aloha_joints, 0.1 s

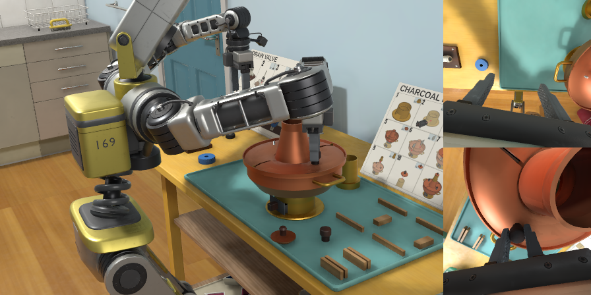R joints 117 48 -111 111 -75 85 -84, 411 -202 188, 1 -2 -100, 61 79 -1, 25. L joints 107 45 -83 107 -72 104 -121, 400 176 269, 0 0 -100, -10 -100 0, 79. Torso joints 378. Base. Camera -314 -1312 712, 37 86 -35, 91 -42 -6
[1.873, 0.786, -1.456, 1.860, -1.264, 1.817, -2.112, 0.71, 2.040, 0.844, -1.933, 1.931, -1.302, 1.477, -1.465, 0.23, 0.378, 0.000, 0.000, 0.000]

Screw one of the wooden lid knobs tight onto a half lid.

[1.873, 0.786, -1.456, 1.859, -1.263, 1.818, -2.112, 0.71, 2.051, 0.841, -1.950, 1.930, -1.299, 1.466, -0.997, 0.00, 0.378, 0.000, 0.000, 0.000]
